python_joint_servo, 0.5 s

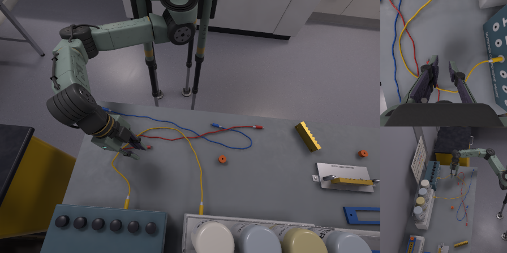R joints 80 92 -69 97 111 -93 -45, 698 -189 111, 19 36 -91, 91 -40 3, 23. Torso joints 612. Base. Camera 887 -87 697, -39 12 -91, 14 99 7
arm.servo_j([1.392, 1.599, -1.198, 1.687, 1.935, -1.625, -0.786])
arm.gripper.move(0.023)
torso.move(0.612)
base.move(0.000, 0.000, 0.000)

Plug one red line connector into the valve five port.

arm.servo_j([1.297, 1.661, -1.356, 1.495, 2.153, -1.798, -1.091])
